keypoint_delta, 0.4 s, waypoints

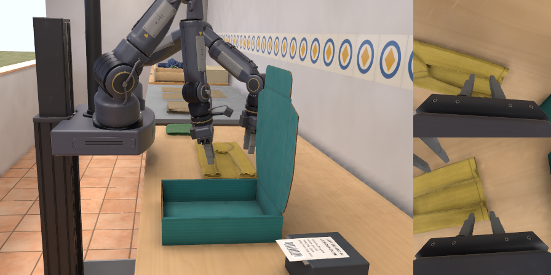R 27 391 1262, 24 97 9, -6 11 -99, 34. L 157 375 1340, -9 99 6, 29 8 -95, 34. Base. Camera 458, 1 25 97, 100 -3 0

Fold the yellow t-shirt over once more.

R497525497496499505513496505 L506537441490499499506498511
